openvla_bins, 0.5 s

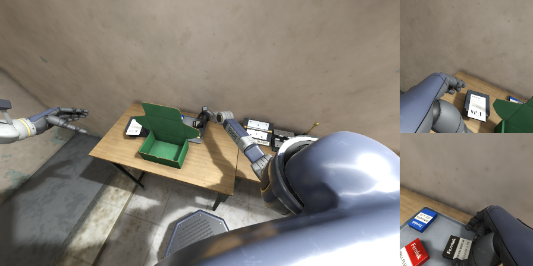R -7 -79 868, -61 46 65, 5 -80 60, 37, tips 15 11 125, 15 82 125, 6 43 75, -10 40 66, -22 39 59. L -458 -47 527, 67 15 72, 43 72 -55, 96, tips 15 12 123, 21 -106 124, 4 -106 125, -13 -107 122, -28 -104 102. Base. Camera 686, 0 -60 -80

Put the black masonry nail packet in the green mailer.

129 134 136 128 129 129 98 128 128 128 128 128 128 128 128 128 128 128 128 128 128 128 128 128 128 128 128 128 255 128 128 128 128 128 128 128 128 128 128 128 128 128 128 128 128 128 128
